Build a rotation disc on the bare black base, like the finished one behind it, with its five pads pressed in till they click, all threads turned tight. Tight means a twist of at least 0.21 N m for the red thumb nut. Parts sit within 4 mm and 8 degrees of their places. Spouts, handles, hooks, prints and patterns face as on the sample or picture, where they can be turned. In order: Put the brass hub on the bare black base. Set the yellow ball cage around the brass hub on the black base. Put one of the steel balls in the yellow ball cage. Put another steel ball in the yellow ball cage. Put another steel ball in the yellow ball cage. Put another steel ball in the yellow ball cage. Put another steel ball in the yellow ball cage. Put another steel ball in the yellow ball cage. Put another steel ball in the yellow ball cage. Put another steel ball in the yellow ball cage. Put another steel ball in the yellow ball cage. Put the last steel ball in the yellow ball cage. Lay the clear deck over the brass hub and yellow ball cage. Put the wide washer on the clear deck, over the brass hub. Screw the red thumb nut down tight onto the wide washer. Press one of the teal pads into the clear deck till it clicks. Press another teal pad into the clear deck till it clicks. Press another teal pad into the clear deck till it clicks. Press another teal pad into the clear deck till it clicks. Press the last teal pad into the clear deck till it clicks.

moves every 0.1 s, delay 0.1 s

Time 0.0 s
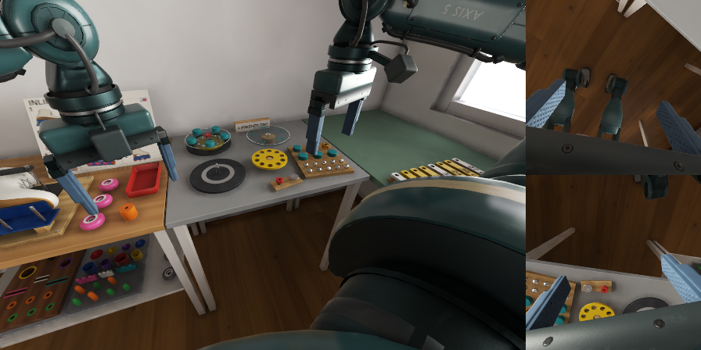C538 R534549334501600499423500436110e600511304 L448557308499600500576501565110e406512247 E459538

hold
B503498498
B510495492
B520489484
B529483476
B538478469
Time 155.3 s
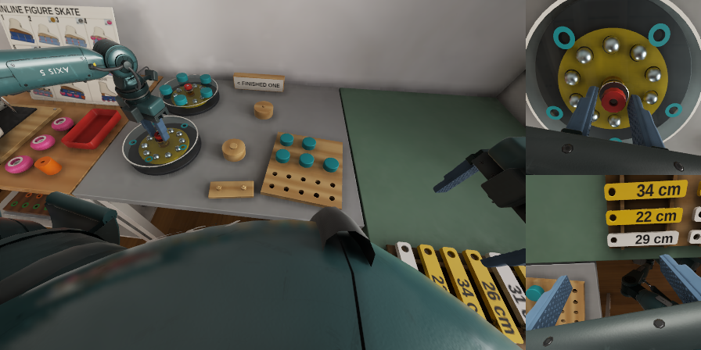C555 R577574275500600500505500400106e632537227 L424604358500600500594500466037e383532297 E517554

L500500500501450500500
L500500500500449500500
L500500500500449500500
L500500500500448500500
L500500499500448500500e500497499
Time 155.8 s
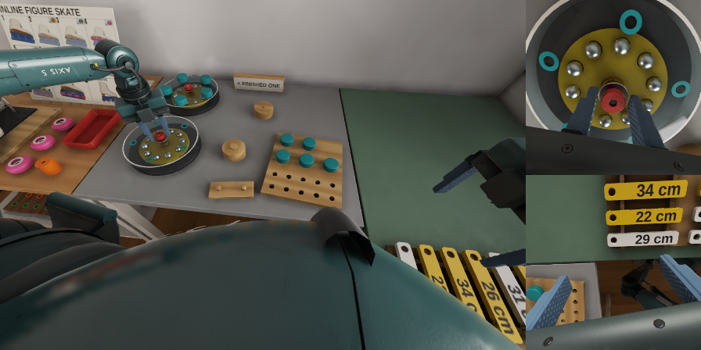C555 R577574275500600500505500400106e632537227 L424604358499600500584501554037e384532297 E517554

L500500500500448500500
L500499501501448500500
L500500500500449500500
L500500499500449500500
L500500500500448501500e501497501
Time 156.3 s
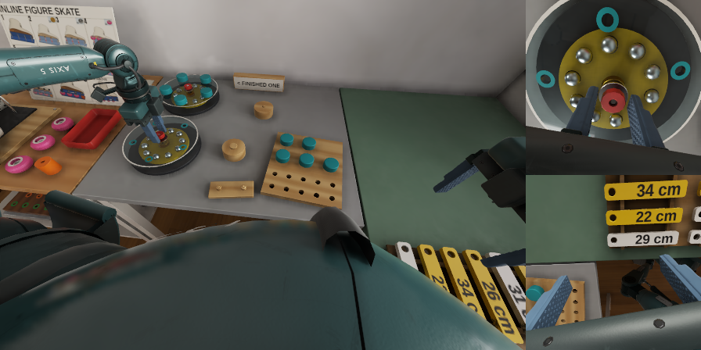C555 R577574275500600500505500400106e632537227 L424604358499600500512500599037e384532297 E517554

L500501500500448501500
L500500500501448500500
L500500500501449500500
L500500500500448500500
L500500500500448500500e501499501
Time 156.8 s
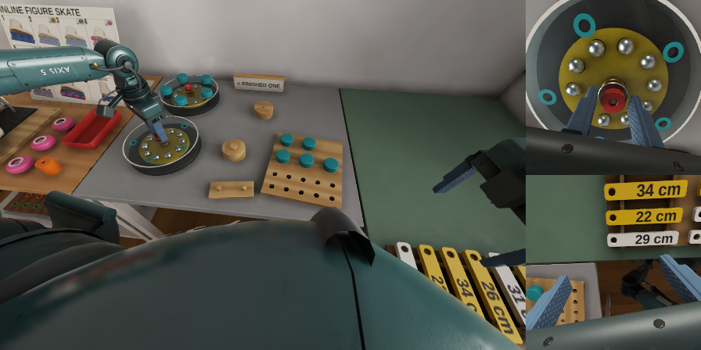C555 R577574275500600500505500400106e632537227 L424604358500600500425500566037e384532297 E517554

L500500500500448500500
L500499500500449500500
L500500500500448500500
L500500500500448501500e501498501
L500500500500448501500
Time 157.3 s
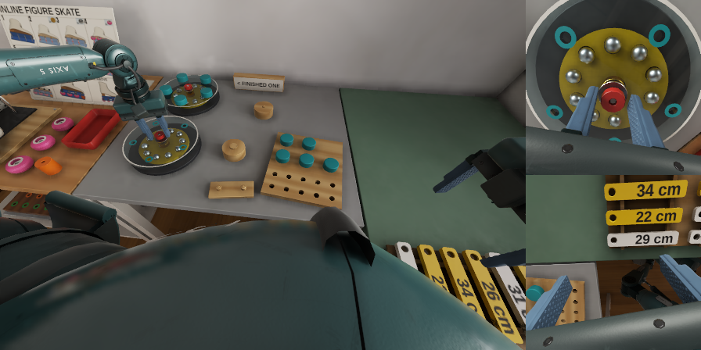C555 R577574275500600500505500400106e632537227 L424604358500600499403500476037e383532297 E517554

L501500500500448500500
L500500500500448500500
L500500500500448500500e501498501
L500500500500448501500
L500500500501449501500
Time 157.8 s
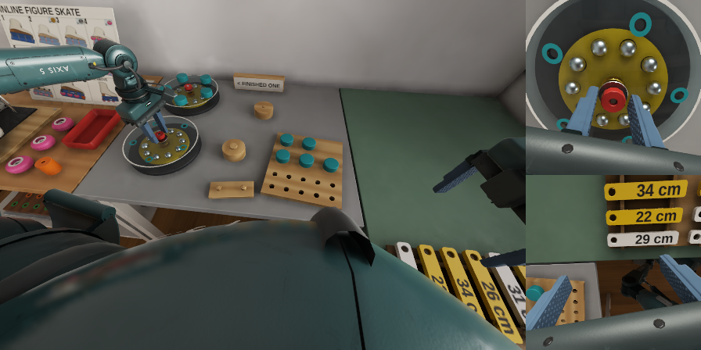C555 R577574275500600500505500400106e632537227 L424604358500600500475500403037e384532297 E517554

L500500500500449500500
L500500500500448500500
L500500500500452500500e500496499
L500500500500469500500
hold
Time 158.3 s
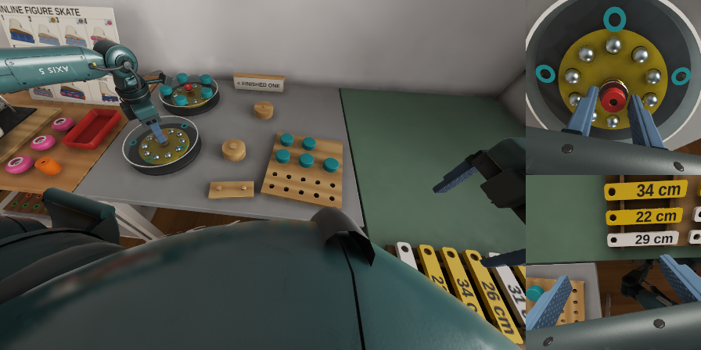C555 R577574275500600500505500400106e632537227 L424604358500600500561500421037e384531297 E517554

hold
L500500500500500500463
hold
hold
hold
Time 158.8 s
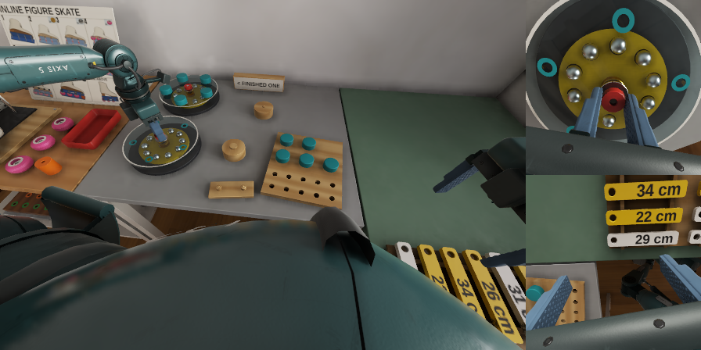C555 R577574275500600500505500400106e632537227 L424604358500600500564500423027e384531297 E517554

L500500500500504500500
L500500500500523500500
L500500500500544500500
L500500500500553500500
L500500500500556500500
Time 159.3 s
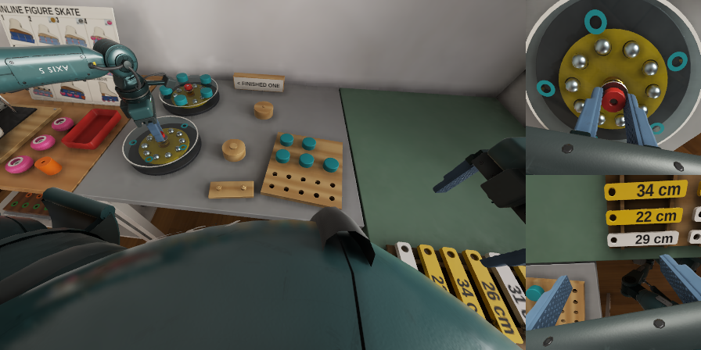C555 R577574275500600500505500400106e632537227 L424604358500600500525500403027e384531297 E517554

L500500500500556500500
L500501500500555500500e501498501
L500501500500555500500
L500501500499556500500
L500501500499556500500
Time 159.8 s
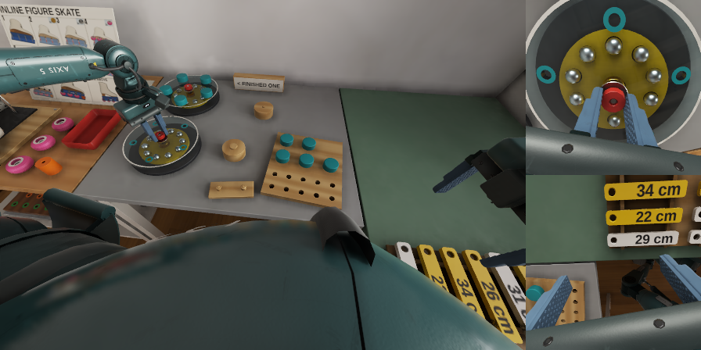C555 R577574275500600500505500400106e632537227 L424604358500600500430500429027e384531297 E517554

L500501500499556500500
L500501500499556500500e501499501
L500501500499555500500
L500501500499555500500
L500501500499556499500
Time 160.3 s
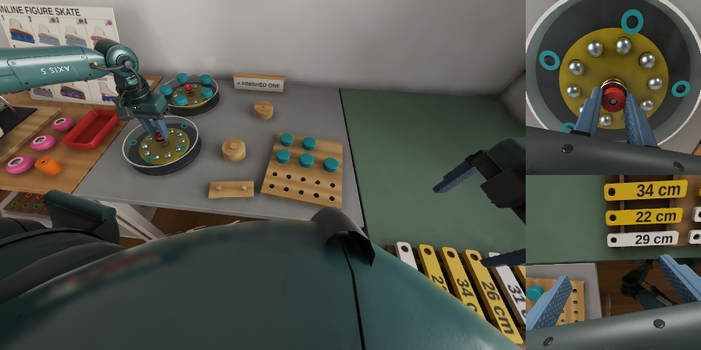C555 R577574275500600500505500400106e632537227 L424604358499600499403500525027e384532298 E517554

L500501500500555499500e500497499
L500501500500555499500
L500501500499556500500
L500501500499555500500
L500501500499555499500
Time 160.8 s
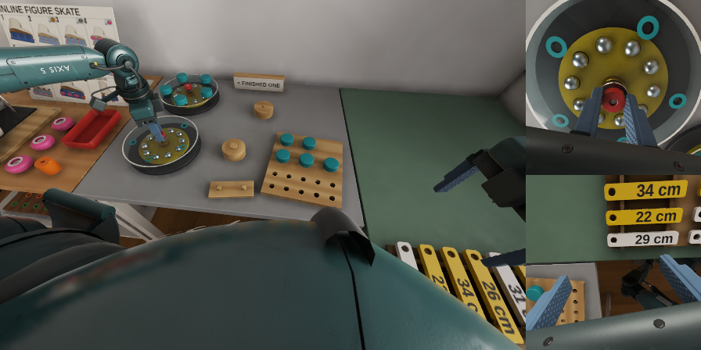C555 R577574275500600500505500400106e632537227 L424604358499600500472500596027e384531298 E517554

L500501500499556499500
L500501500499556500500e501498501
L500501500499556500500
L500501500499555500500
L500501500499555500500
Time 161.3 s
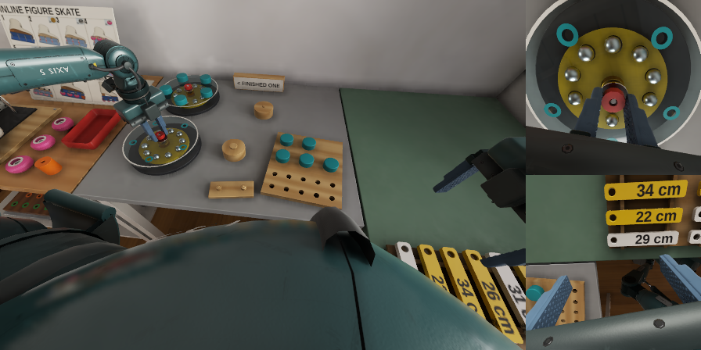C555 R577574275500600500505500400106e632537227 L424604358499600501561500580027e383532297 E517554

L500501500499556500500
L500501500499555501500e501498501
L500501500499556501500
L500501500499552500500
L500501500500533500500
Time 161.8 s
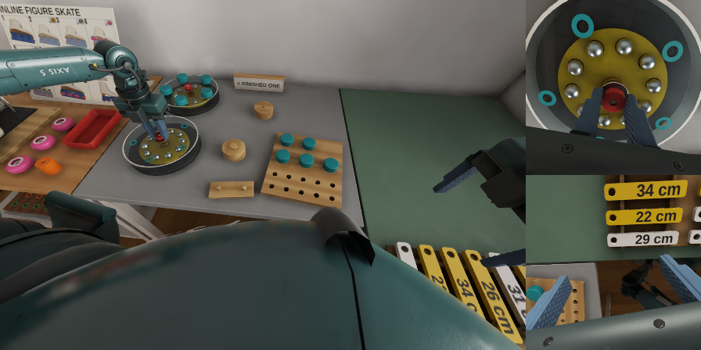C555 R577574275500600500505500400106e632537227 L424604358500600500598500479027e383532297 E517554

hold
L500501500500502500500
hold
hold
L500501500500499500510
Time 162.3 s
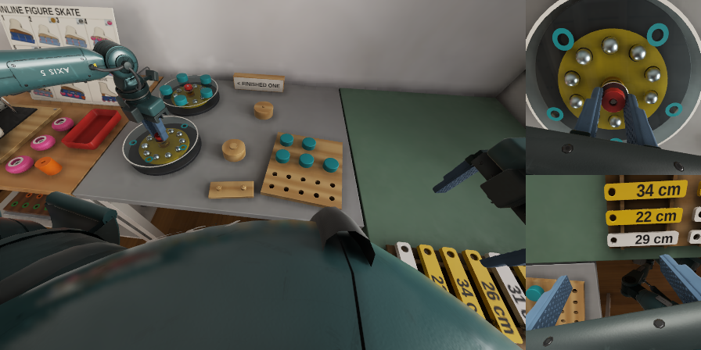C555 R577574275500600500505500400106e632537227 L424604358500600500592500460027e383532297 E517554

hold
hold
hold
L500500500500496500500
L500500500500477500500
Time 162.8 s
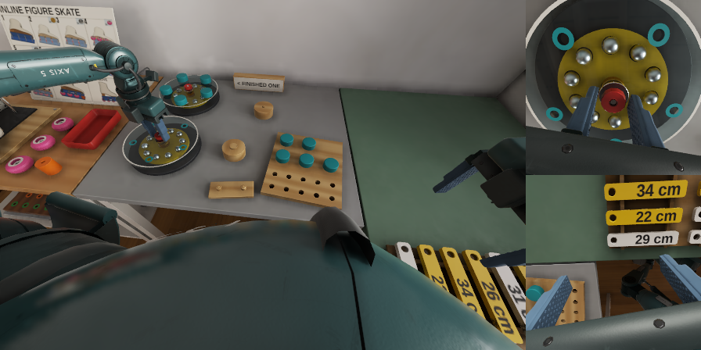C555 R577574275500600500505500400106e632537227 L424604358500600500592500461037e383532297 E517554

L500500500500457501500
L500500500500447501500e502497502
L500500500500445500500
L500499500501444500500
L499500500500444500500
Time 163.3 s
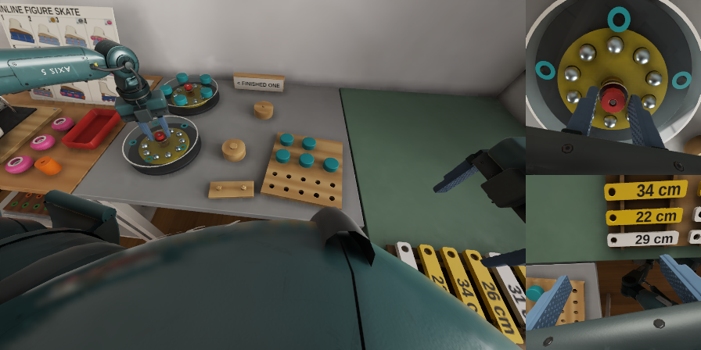C555 R577574275500600500505500400106e632537227 L424604358499600500590501543037e384532298 E517554

L500500500500444500500
L500500500500444500500e501498501
L500500500501444501500
L500500500501445501500
L500500500500445500500
